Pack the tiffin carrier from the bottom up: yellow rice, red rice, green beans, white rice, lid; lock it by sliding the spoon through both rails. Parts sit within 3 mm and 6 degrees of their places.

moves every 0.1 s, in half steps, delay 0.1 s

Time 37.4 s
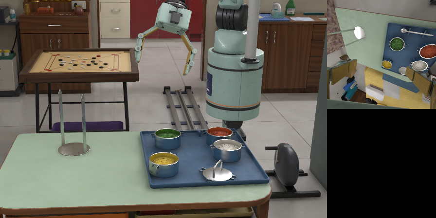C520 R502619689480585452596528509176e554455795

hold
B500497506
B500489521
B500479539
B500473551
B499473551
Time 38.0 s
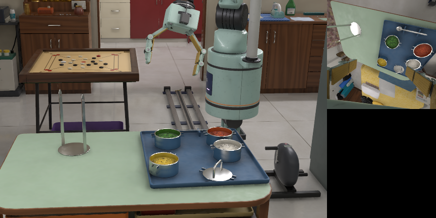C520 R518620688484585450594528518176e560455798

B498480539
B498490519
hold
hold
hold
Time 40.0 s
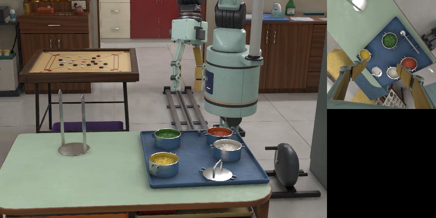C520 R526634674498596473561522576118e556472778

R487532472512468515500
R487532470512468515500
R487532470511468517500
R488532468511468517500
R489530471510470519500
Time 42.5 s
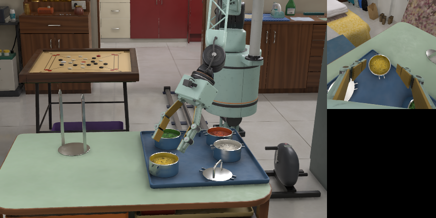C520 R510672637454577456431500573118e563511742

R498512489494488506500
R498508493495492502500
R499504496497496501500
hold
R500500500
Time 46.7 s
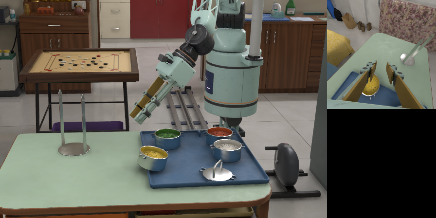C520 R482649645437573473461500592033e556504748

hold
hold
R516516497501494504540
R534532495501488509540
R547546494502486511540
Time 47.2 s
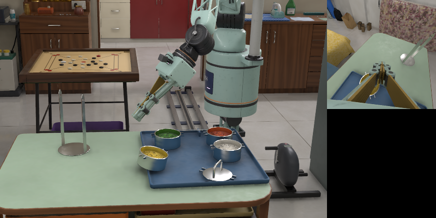C520 R484651645437572471458499591001e558505747

R547550494502486513540
R547550494501484515540
R547552494501484515540
R543550494500484513540
R536550494498486510540
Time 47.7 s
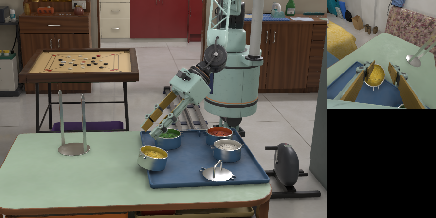C520 R496664643433565464447492584071e566513740

R525552496499488508540
R513550492499490508500
R497550490
R483544488
R477538487
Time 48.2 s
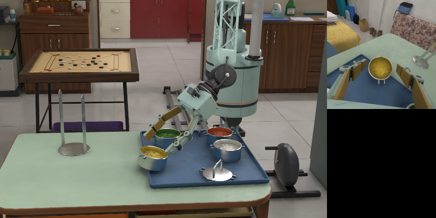C520 R500677641432560458441489580118e566524733

R479530488
R488522493
R492510497
R498502499
hold
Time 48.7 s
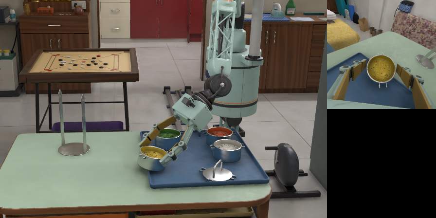C520 R496683639432560458441489580118e564529732

R498502499
hold
hold
hold
R500500500500500500460
R500500500500500500460
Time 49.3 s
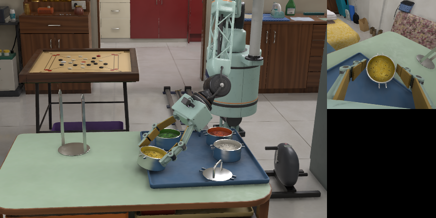C520 R496683639432560458441489580118e564529732

R500500500500500500460
R500500500500500500460
R500500500500500500460
R500500500500500500490
R500496500500500500490
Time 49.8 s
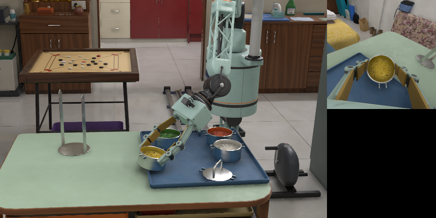C520 R496683639432560458441489580101e564529732

R500476500500500500490
R497450501
R494422504500504500500
R484408509501508498500
R470404519501518498500
R454410528501526496500
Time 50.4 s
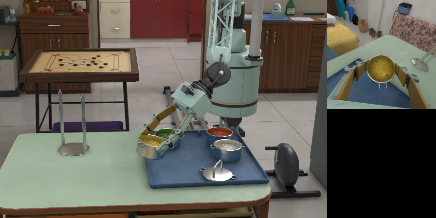C520 R494667640431561460443490582101e564515739

R441424534501534496500
R433432539499538496500
R430438541499540496500
R429438543499540497500
R432440541499540497500
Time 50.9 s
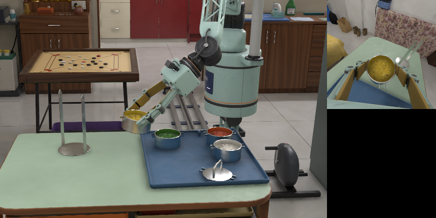C520 R479650649426564479467492594101e560508744

R432440541499540497500
R431440543499540497500
R432440541497538497500
R430444541496538499500
R430448541496538499500
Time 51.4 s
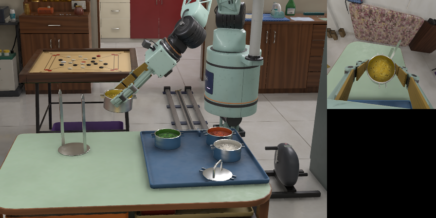C520 R460633660428569506504495600101e549507748

R430458541496538499500
R429466543498536499500
R429476543498534499500
R430484541497532501500
R430494541496532501500
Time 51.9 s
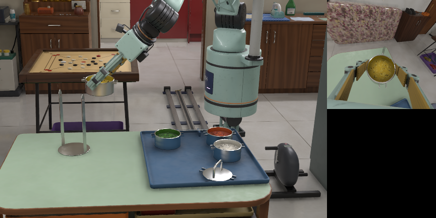C520 R444624670435572526533496594101e539513748

R430500541495532502500
R432504541497530501500
R437506539497528501500
R449506528497522501500
R465504521499514504500
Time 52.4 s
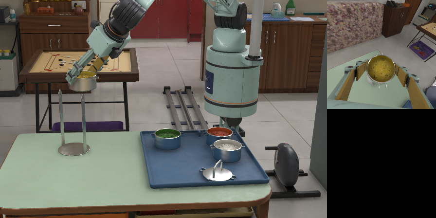C520 R425624682447574541560499580101e521527747

R481502510501508504500
R492500505
R497498501
R499498502500500500500
hold
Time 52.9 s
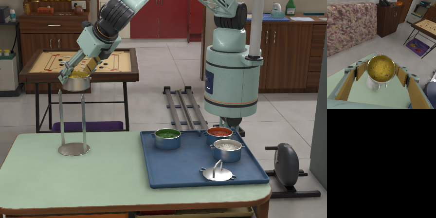C520 R421625684448574543564500576101e519530747

hold
R498512495
R493528489498500499500
R489536483
R489530479
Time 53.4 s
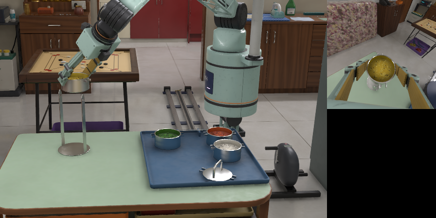C520 R420629683449574543565500576101e518535745

R487526476499500502500
R487530478
R492536487
R498540493
R501548498
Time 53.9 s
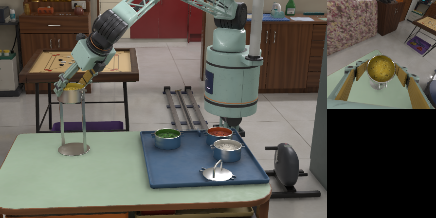C520 R417637678449574544565500576101e516547742

R500556500
R499568502
R500578500
R501584498
R503584499
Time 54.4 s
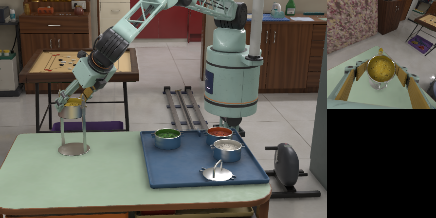C520 R417653678449574544565500576101e515554740

R500584500
R500582500
R500580500
R502574501
R500556500
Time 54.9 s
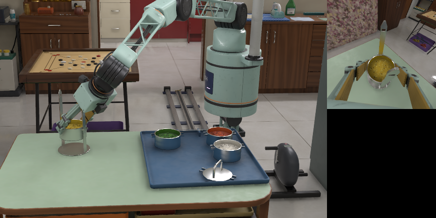C520 R417677678449574544565500576101e513570737

R501538498
R501522498
R502518501
R502510501
hold
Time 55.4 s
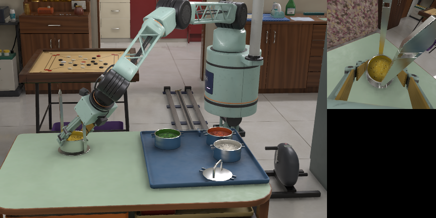C520 R417685678449574543565501576101e513575736

hold
R500502500500500500516
hold
hold
hold
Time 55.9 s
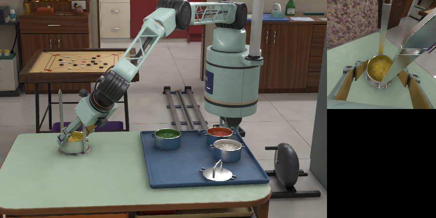C520 R417686678449574543565500576118e513575736

hold
hold
R514482490
R530464481498500499500
R556448475498496499500
R573448480497492497500
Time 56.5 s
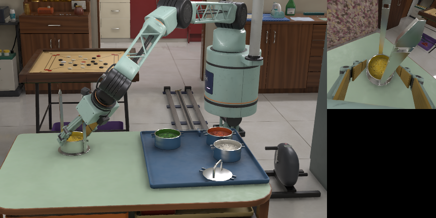C520 R420682676449574543565501576117e515572735

R593456491498490495500
R604468501496486492500
R610482512496484488500
R615484518495484485500
R616486521495484485500
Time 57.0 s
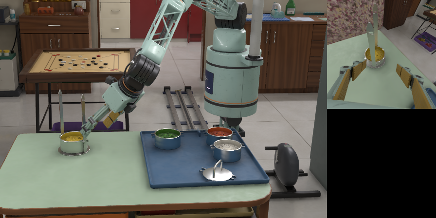C520 R444673675446577534555502584117e529543736

R616488521497484486500
R617488519497484486500
R615490518497484484500
R614488520497484484500
R614490520499484485500
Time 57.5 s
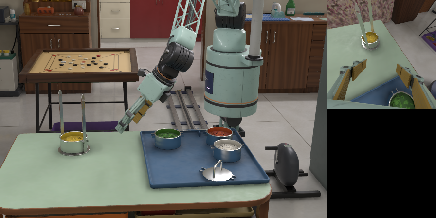C520 R474670679447582520539502592117e545518742

R614490520499484485500
R615490518500484483500
R614492520502484484500
R615494518501482485500
R615500518501482485500
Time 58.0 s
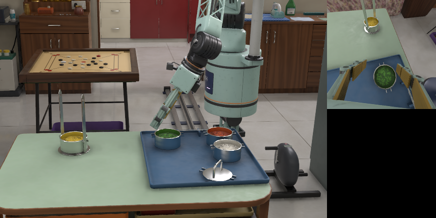C520 R507667685453588509522501598117e564499750

R614502520501482485500
R615506518502482484500
R615510518502482484500
R613514517501482485500
R613518517501482485500
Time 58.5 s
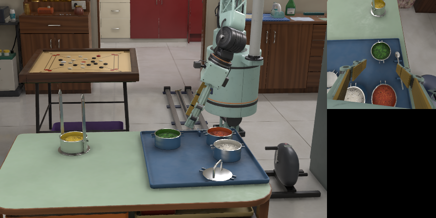C520 R537668690461592501504501600117e578491754

R608520518504482484500
R598520516503484486500
R577518511502488488500
R554514509502492490500
R526508503503496492500
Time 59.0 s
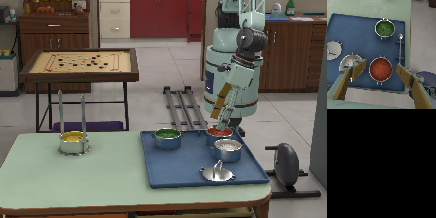C520 R561673694468595496490501599117e589489755

R513506500502498494500
R505504498
R502502501
hold
R500500500
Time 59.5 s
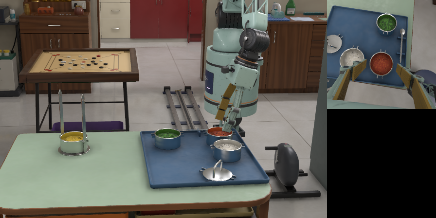C520 R564674695471595497488500599117e589490755

hold
hold
R496516499
R492530499
R488542498
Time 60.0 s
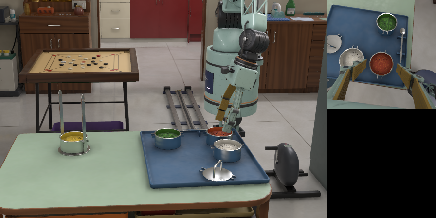C520 R563677694471596497488500599117e589492753

R487540500
R488536498
R490528498
R496516501
hold
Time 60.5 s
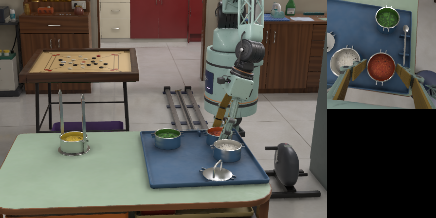C520 R561685694471596497489500599117e587498748

hold
hold
R500500500500500500460
R500500500500500500460
R500500500500500500460
R500500500500500500460
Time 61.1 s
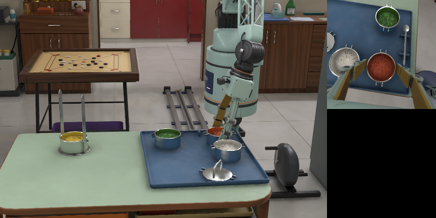C520 R561685694471596497488500599108e587498748

R500500500500500500460
R500500500500500500490
R500486500500500500490
R498464499500500500490
R492434499
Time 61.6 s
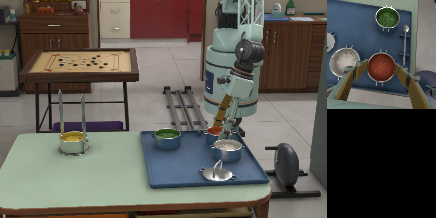C520 R561683694471596497488500599103e587497749

R484414498500502500500
R465408498501506498500
R444412495503508499500
R424424494502510501500
R409434493502514501500
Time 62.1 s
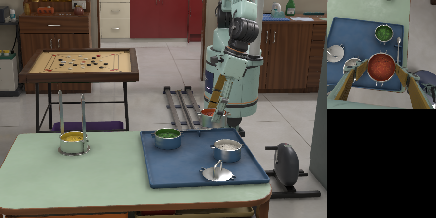C520 R550660693472596498493500600103e580482762

R399442491499514502500
R396444492499514502500
R398444493499514504500
R398444493499514504500
R398444493501514504500
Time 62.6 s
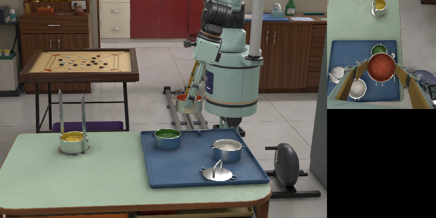C520 R524646692473596502506500600103e565478768

R397442490501514504500
R397444490499514504500
R398444493499514504500
R398444493499514504500
R399444491501512504500
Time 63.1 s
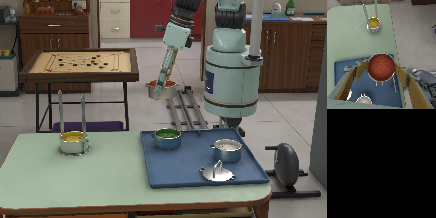C520 R500633690473596505518500598103e555478772

R397448490501512504500
R396456492499514504500
R398464493499514504500
R396474492499512504500
R398484493501512504500
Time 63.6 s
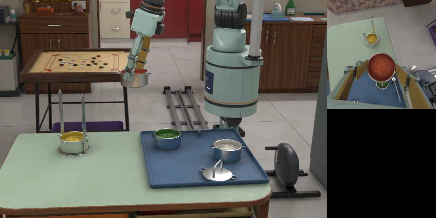C520 R471621687474596509531499595103e539483773

R398490493499512504500
R401500492499512504500
R403506492499512504500
R405512491498512506500
R407514494499510504500
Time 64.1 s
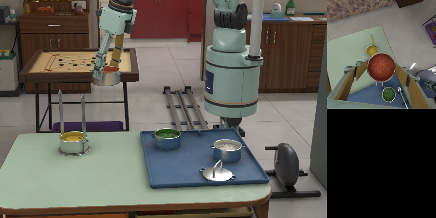C520 R447621686475596513541498591103e526493769

R409512493499510504500
R407514492499510504500
R422512493499508504500
R440510495499506504500
R463504497498504506500
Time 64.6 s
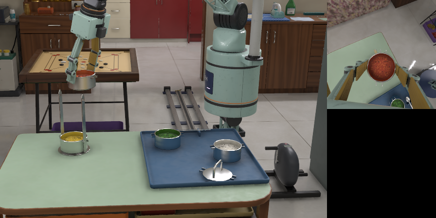C520 R424624684477596515549498587103e510512764

R480500497
R492498499
R498498499
hold
hold
R499512497
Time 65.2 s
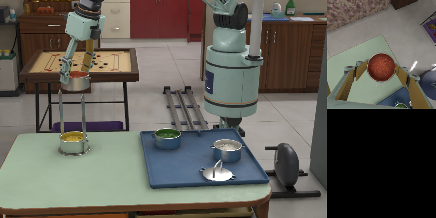C520 R421625684475596514550500587103e509513764

R495526492502502501500
R491534484
R489530479
R487526476
R487528478
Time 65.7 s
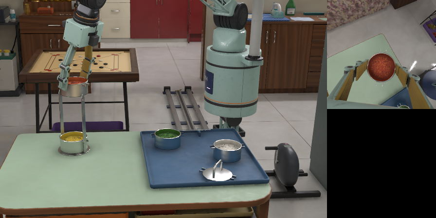C520 R419631680475596516551499586103e506522760

R492532487
R496538494
R500544500
R500548500
R500558500
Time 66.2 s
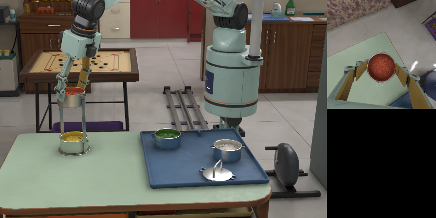C520 R417642678474595516551500586103e505529757

R500572500
R500582500
R500580500
R502572501498500499500
R502568501
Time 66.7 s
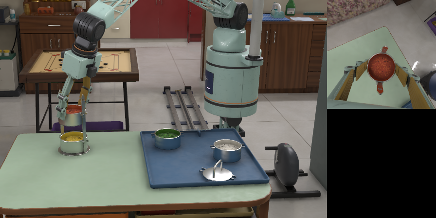C520 R417661678475595516551499586103e502538754

R500550500
R500534500
R500520500
R502516501
hold
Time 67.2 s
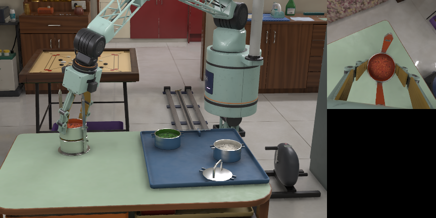C520 R417673678475596515551500586103e501543753

R501502498
hold
hold
R500502500500500500515
hold
